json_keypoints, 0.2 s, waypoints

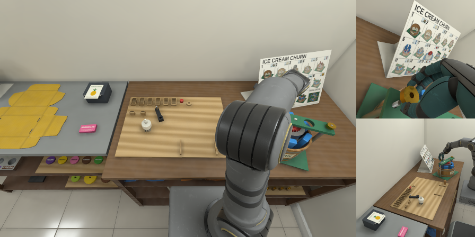R 453 -212 1072, 3 2 -100, 77 -64 1, 22, tips 11 22 104, 21 57 105, 5 57 105. Base. Head 0 52. Camera 14 159 1543, 62 0 -79, 0 -100 0
{"arm": {"points": [449.5, -213.6, 1191.6, 436.8, -198.3, 1071.4, 468.9, -225.2, 1071.9], "thumb": [11.4, 22.2, 104.0], "index": [20.8, 57.0, 105.0], "middle": [5.2, 56.7, 104.9]}, "base": [0.0, 0.0, 0.000], "head": [-0.001, 0.909]}

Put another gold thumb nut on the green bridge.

{"arm": {"points": [443.8, -210.8, 1188.9, 435.7, -199.5, 1069.0, 456.5, -216.9, 1069.0], "thumb": [13.1, 40.1, 98.3], "index": [19.0, 47.9, 102.8], "middle": [5.0, 48.2, 101.8]}, "base": [0.0, -0.1, 0.000], "head": [-0.003, 0.908]}
